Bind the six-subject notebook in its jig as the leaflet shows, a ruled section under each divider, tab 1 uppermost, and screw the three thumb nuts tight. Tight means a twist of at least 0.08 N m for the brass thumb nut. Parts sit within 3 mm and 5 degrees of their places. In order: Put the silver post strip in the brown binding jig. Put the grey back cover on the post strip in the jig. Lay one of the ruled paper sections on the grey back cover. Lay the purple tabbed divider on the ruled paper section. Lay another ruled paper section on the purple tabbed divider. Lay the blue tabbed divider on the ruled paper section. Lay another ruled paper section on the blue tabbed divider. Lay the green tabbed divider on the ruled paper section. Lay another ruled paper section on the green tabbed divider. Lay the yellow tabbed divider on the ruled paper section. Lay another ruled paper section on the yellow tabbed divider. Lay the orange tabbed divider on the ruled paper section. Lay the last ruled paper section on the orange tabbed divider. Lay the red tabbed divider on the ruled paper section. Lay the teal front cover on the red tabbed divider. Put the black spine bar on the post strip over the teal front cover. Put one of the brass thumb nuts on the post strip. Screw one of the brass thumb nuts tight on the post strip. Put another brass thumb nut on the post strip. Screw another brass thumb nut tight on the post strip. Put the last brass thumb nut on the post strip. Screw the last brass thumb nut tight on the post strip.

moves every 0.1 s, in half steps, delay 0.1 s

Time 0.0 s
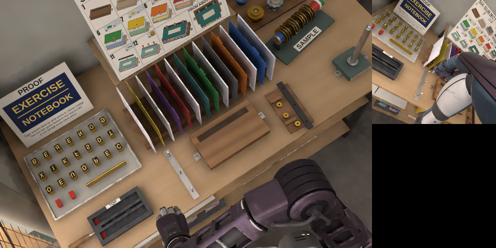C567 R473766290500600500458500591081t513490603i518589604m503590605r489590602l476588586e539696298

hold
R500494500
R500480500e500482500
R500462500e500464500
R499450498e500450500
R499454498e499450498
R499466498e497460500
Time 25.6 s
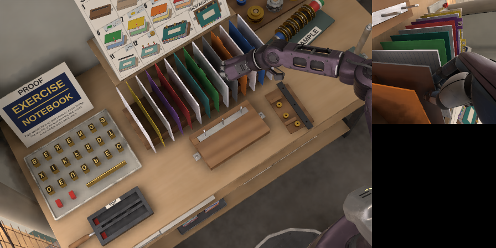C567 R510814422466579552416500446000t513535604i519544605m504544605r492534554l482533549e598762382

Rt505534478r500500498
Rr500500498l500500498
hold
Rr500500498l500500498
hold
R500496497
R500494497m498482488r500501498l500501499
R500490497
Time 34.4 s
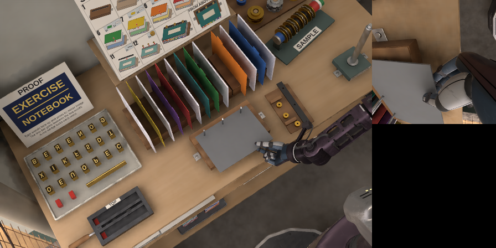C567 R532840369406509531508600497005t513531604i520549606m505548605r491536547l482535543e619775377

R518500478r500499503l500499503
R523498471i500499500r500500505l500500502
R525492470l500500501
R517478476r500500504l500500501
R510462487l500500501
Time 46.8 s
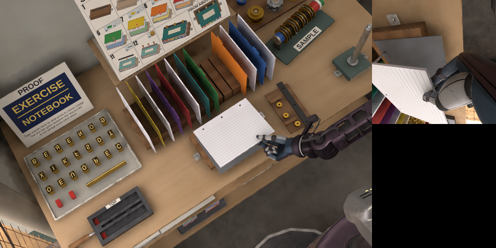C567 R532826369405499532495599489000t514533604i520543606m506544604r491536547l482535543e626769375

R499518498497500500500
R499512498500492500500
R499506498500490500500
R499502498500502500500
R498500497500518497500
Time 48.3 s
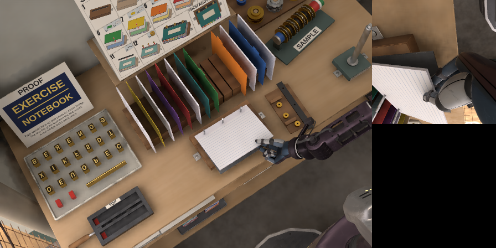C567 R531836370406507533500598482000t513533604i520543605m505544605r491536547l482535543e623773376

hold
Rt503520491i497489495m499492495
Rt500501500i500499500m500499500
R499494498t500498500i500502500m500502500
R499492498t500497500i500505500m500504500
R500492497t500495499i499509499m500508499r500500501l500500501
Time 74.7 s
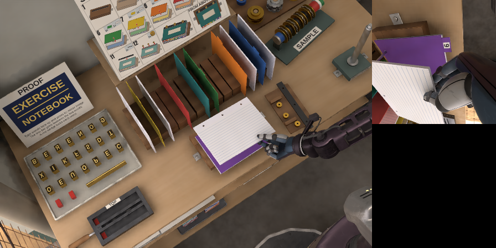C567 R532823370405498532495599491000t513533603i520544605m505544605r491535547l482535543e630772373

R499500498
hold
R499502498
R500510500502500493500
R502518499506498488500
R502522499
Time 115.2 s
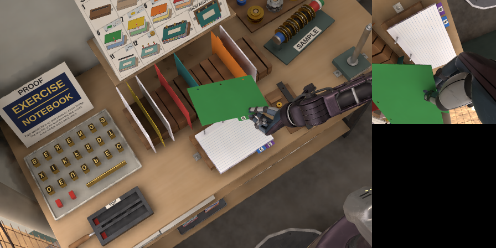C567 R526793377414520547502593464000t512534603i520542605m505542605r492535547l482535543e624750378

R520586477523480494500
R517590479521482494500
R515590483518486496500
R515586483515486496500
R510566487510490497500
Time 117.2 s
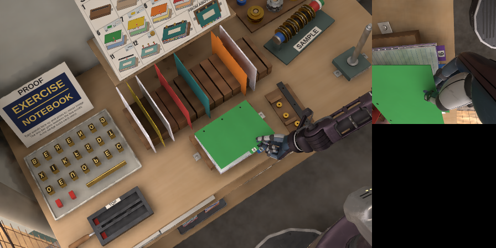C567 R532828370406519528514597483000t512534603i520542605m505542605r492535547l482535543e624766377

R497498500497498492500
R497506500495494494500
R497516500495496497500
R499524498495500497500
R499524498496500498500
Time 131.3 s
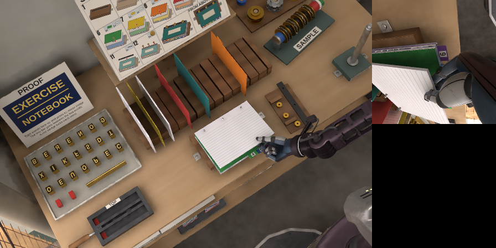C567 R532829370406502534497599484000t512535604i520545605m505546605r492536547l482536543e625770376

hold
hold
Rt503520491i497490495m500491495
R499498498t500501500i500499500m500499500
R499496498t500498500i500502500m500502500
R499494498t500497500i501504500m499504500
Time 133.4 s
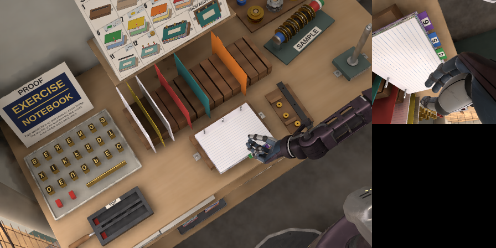C567 R523820367413511548489591461013t513527604i520552606m505552605r492534555l482533550e619769378

R430474512465526505500e433486515
R429474510465526505500
R429474510465526505500
R432474511467526506500
R430472512467528506500
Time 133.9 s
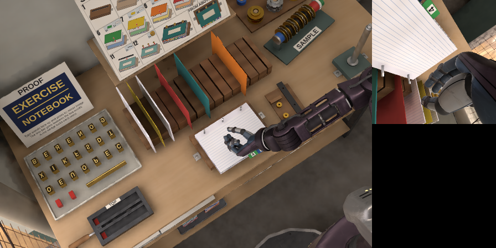C567 R509815370423521560477578442013t513527604i520552606m505552605r492534555l482533550e604767381

R430472512467528506500
R430474512467526506500
R430474512467526506500
R432472513468526505500
R430472512468526505500
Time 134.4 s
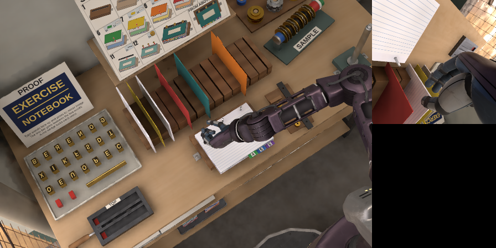C567 R492809374437538568457557430013t513527604i520552606m505552605r492534555l482533550e590766381

R430472512467526506500
R430474512467526506500
R432472513467526506500
R432472513467526506500
R432474513467526506500
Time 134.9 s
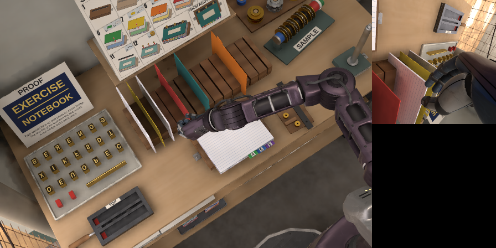C567 R477804378449552568442537428013t513527604i520552606m505552605r492534555l482533550e576764379

R432480513467526506500
R432486513467526506500
R432490513467526506500
R432496513467526506500
R433506512469526506500
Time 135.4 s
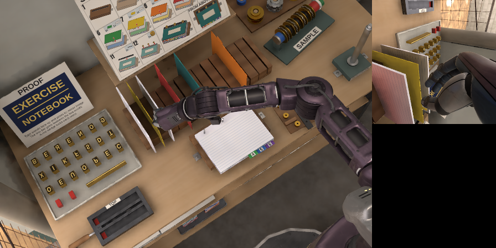C567 R460801382461570560424513436013t513527604i520552606m505552605r492534555l482533550e561764373

R439518513471524505500
R458538508480516503500
R477554503491508502500
R494560499
R500554500
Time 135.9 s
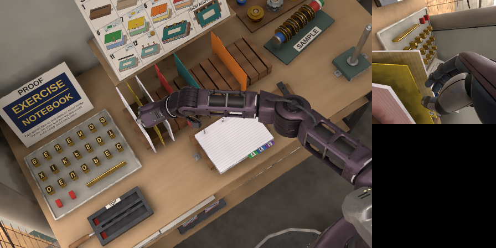C567 R450808384467579551416500446013t513527604i520552606m505552605r492534555l482533550e548767362

R502534499
hold
hold
hold
hold
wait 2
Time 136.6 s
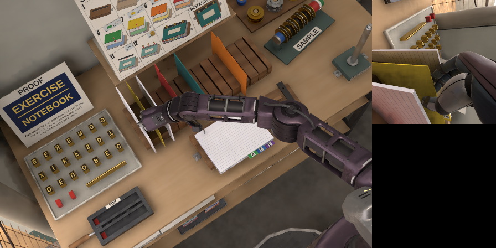C567 R450814384467579552416500446013t513527604i520552606m505552605r492534555l482533550e547771361

R502498496
hold
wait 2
Rt500504500i500494500m500496500
hold
R500500497t500504500i500494500m500495500
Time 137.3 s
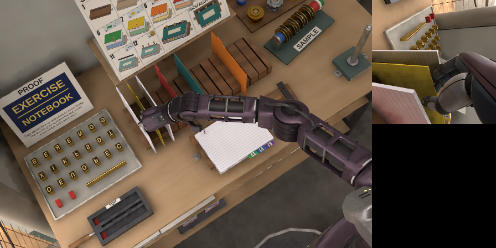C567 R450814384467579552416500446009t513528604i520550606m505551605r492534555l482533550e547771361

Rt500504500i500493499m500495500
Rt500504500m500495500
Rt500504500m500495500
Rt500507498i498496499m500498499
Rt502521490i496490495m499492494r500500498l501501498
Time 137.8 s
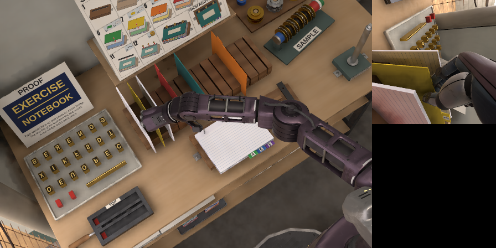C567 R450814384467579552416500446000t513532605i521543606m505544605r492534555l482533550e547771361

Rt505532480i495483491m499487490
Rt506534478i495481489m499485489r500500497
Ri495480489m500485490l500500498
Rt505532480m499485491r500500498
Rr500500498l500500498
Ri494481490r500500498l500500498
hold
Rr500500498l500501498
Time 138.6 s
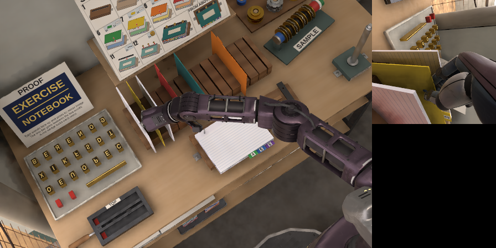C567 R450814384467579552416500446000t513535603i521543605m505543604r492534550l482533545e547771361

hold
R500496497
R500492497t505533479r499501499l500501499
R500486497
R502470499
R502446499r500501499l500500499
R500416497e504450518
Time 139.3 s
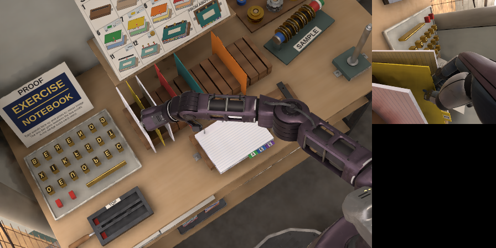C567 R450812384467579552416500446000t513535603i521543605m505543604r491534548l482535544e547770361

R500394497
R500378497
R500372497
R503376498502498499500
R506382495503496498500
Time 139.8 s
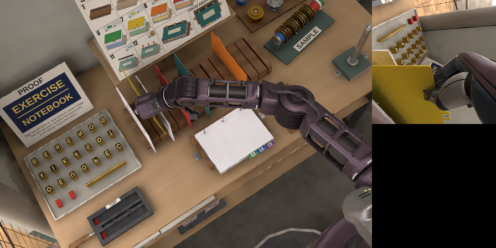C567 R450788384467579552416500446000t513535603i521542605m506543604r492535547l482535543e548757365

R521408491510490497500
R541444488520482497500e538464531
R558478487529474495500e560486544
R565494489532472492500e565490543
R566504486532470492500
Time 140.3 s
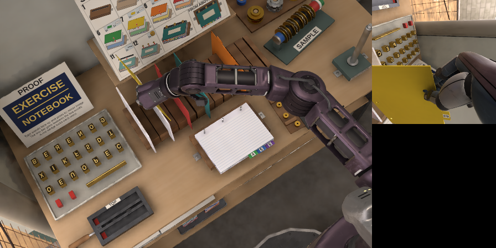C567 R455770383464575556421507440000t513535603i521542605m506543604r492535547l482535543e554747369

R563504486532470492500
R564510485533470489500
R566512486534470491500
R566514486534470491500
R566518486532470492500
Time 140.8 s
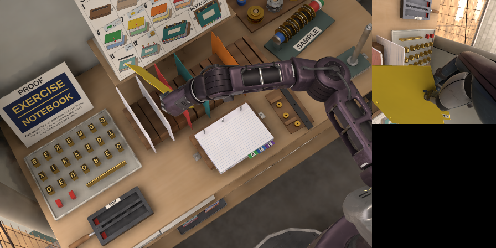C567 R471770380453560565440531427000t513535603i521542605m506543604r492535547l482535543e568746377

R563520486531470491500
R563524486531470491500
R563524486532470492500
R564526487534470491500
R564528487532472492500
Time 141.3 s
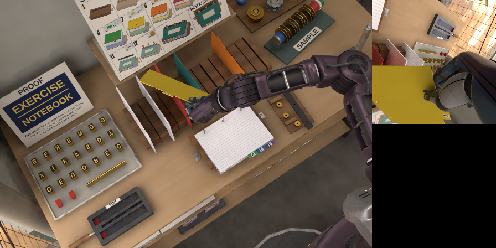C567 R486775378440546566460554426000t513535603i521542605m506543604r492535547l482535543e583748381

R564530487532472492500
R564532487532472492500
R564532487534470491500
R564534487533470489500
R563536489531470491500
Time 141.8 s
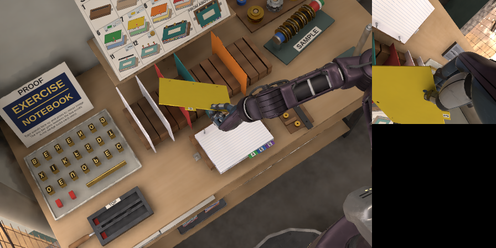C567 R500781375427533561480575436000t513535603i521542605m506543604r492535547l482535543e597750383

R563538489532472492500
R564542490532472492500
R563542489532472492500
R563546489532470492500
R560556488531472494500
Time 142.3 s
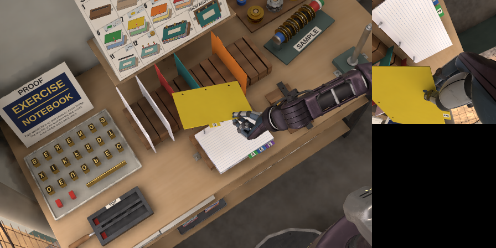C567 R515790373416523549499590456000t513535603i521542605m506543604r492535547l482535543e612753382

R555570489528474493500
R548582493525478493500
R539586495521482494500
R533586494516484495500
R531586494515486496500
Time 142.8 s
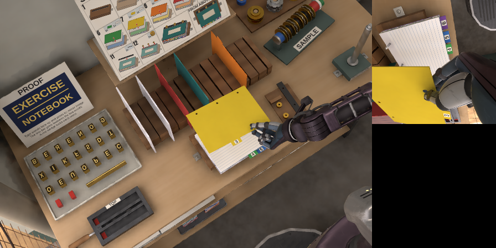C567 R527807371409519536511597477000t513535603i521542605m506543604r492535547l482535543e624760378

R523574494513490497500
R515556496509494498500
R505534496
hold
R499504498t506532480i493481489m498485491r500501499
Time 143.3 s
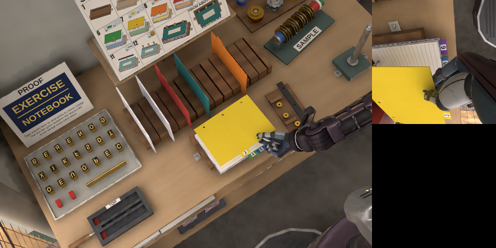C567 R532821370406518531514598486000t513535603i521542605m506543604r492535547l482535543e626767376

Re500492503
hold
hold
hold
hold
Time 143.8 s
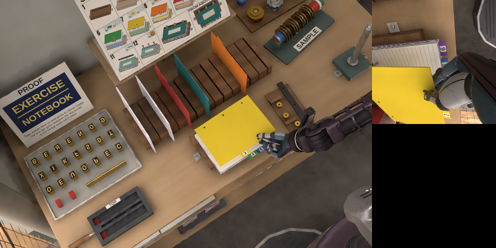C567 R532823370406518531514598486000t513535603i521542605m506544604r492536547l482535543e626766376

hold
hold
R497500500
hold
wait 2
R500506497495500504500
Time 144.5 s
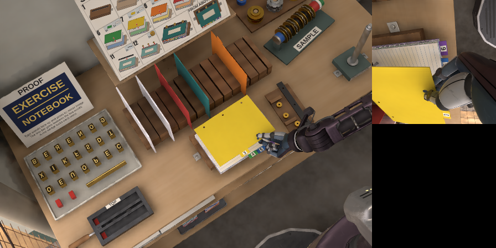C567 R532823370406518531514598486000t513535603i521542605m506544604r492536547l482535543e626766376

R500512497489500506500
R500516497487500506500
R500516497487498506500
R500518497
R499518498
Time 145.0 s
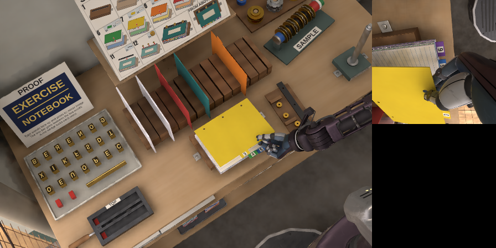C567 R532826370406517529510597478000t513535603i521542605m506544604r492536547l482535543e627767376

R499512498498496501500
R500506500498494501500
R499502498500502500500
R499502496500512497500
R498500497498508494500
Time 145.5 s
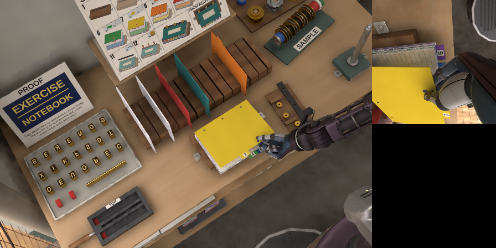C567 R532828370405516528510597477000t513535603i521542605m506544605r492536547l482535543e627768375

R497498500497500492500
R498510501494494492500
R497522500493496495500
R497522500495498497500
hold
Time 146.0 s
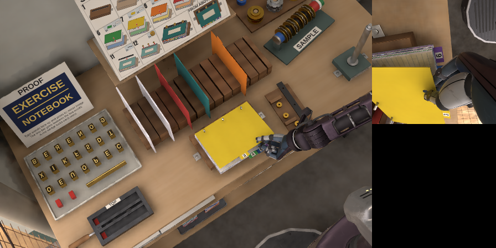C567 R532831370406522528515595473000t513535603i521542605m506544605r492536547l482535543e625768376

hold
hold
Rt505525486i495486492m498488493
R499498498t502509497i498495498m499496498
R499496498t500499500i500501500m500501500
R499494498t500497500i500503500m500503500
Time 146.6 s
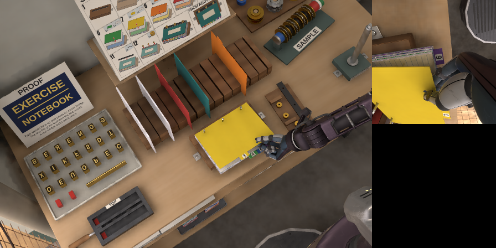C567 R532832370407523527515595473000t513534604i520543605m506544605r492536547l482535543e624768377

R500492497t500496500i500505500m500505500
R502494493t500493500i501510500m500507500r500499503l500499503
R510500484t500495500i500508500m499506500
R520504477i499504500m499503500r500498506l501498505
R526502472l500500503
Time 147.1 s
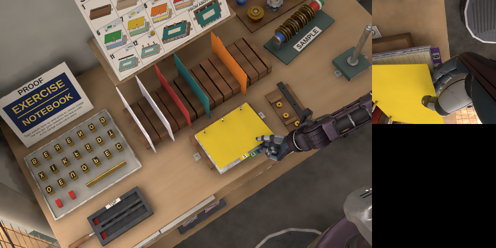C567 R533831368407523527515595473013t513527604i521552605m506552605r492535549l481534545e625768376

R525492470r500500503l500500503
R515476478t500500501r500500502
R504462486497502500500r500500502
R483462498491510502500
R462470507482518504500l501499501
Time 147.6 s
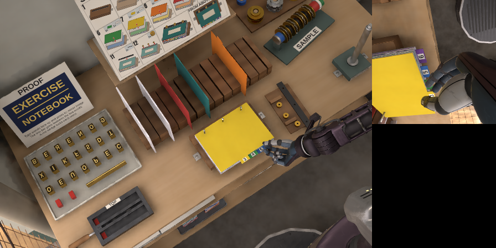C567 R537827364407523528515595472013t513526605i520552605m505552605r492534554l481534549e630767375

R444476514475524504500r500500501
R438476516471528505500
R436474515469530506500
R437474514469530506500
R437474514471530505500
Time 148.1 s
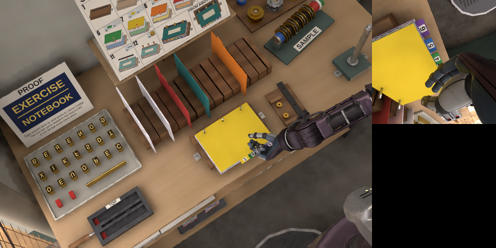C567 R524821368413527542503587451013t513527605i520552605m505552605r492534556l482533550e621767378

R437474514471530505500
R436474515471530505500
R436474515469530506500
R436474515471528505500
R437474514471528505500
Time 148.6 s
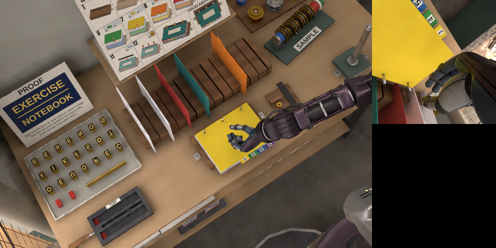C567 R511816372422534553487574434013t513527605i520552605m505552605r492534556l482533550e608767381

R436474515471530505500
R437474517469530506500
R437472517469530506500
R437472517471530505500
R436472515472530507500
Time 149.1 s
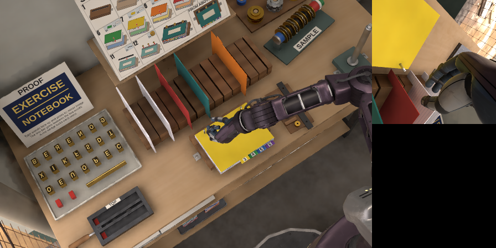C567 R497810376434545561467555423013t513527605i520552605m505552605r492534556l482533550e595768381

R436474515472530507500
R436474515469530506500
R437472517471530505500
R438472516471530505500
R438474516472530507500
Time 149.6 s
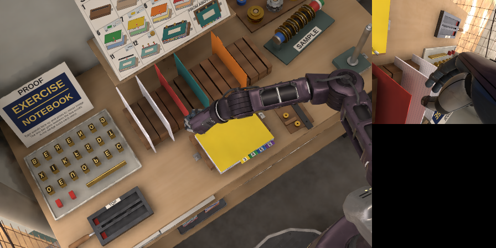C567 R481804381449559563444532424013t513527605i520552605m505552605r492534556l482533550e581768379

R437478517471530508500
R437486517472530507500
R437492517471530505500
R437496517471530505500
R440506517472528507500
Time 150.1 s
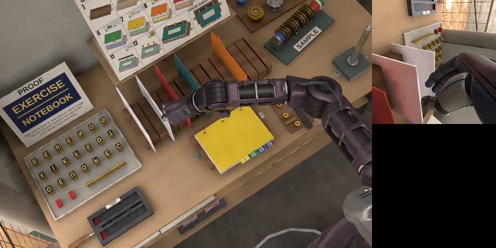C567 R467801386461572558425512435013t513527605i520552605m505552605r492534556l482533550e567768375

R444518516475526507500
R462538510482518504500
R480552503e475518479
R494558499498502501500
R499552498
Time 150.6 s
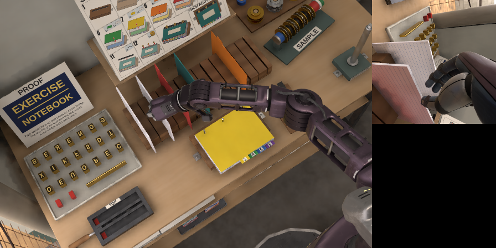C567 R457809389467579551416500446013t513527605i520552605m505552605r492534556l482533550e555770367

R500534497
hold
hold
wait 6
Rt500506500i500495500m500496501
hold
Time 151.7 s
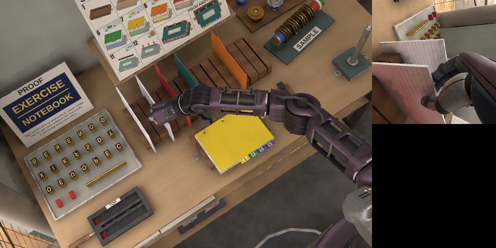C567 R457814389467579551416500446013t513527605i520552605m505552605r492534556l482533550e555773366

Rt500506500i500495500m500495500
Rt500506500i500495500m500494500
Ri500495500m500494500
Rt500503499i500499499m500499499
R500500497t502517493i498493497m500494496r500500499l500500499
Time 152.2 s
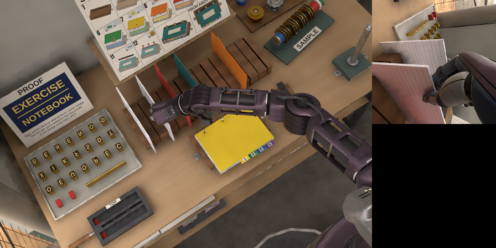C567 R457814389466579551416500446001t513532606i520546606m505546606r492534556l482533550e555773366

Rt504531483i497487493m499488491r500500497l500500498
Rt506538475i496481490m498482488
Rt505536477i495481490l501500498
Ri494481490m498482489r500500498l501501498
Rr500500498
Rr500500498l500500498
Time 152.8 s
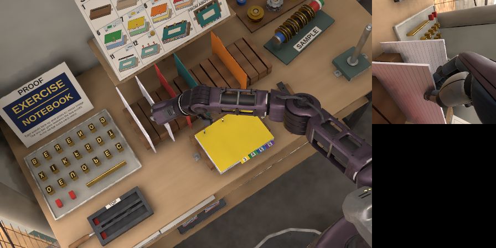C567 R457814389466579551416500446000t513535604i521546605m506546605r492534552l483533547e555773366

hold
Rr500500498l500500498
hold
R500496497
R500494497i494481490r500501498l500501499
R500490497
R500480497
R500456497
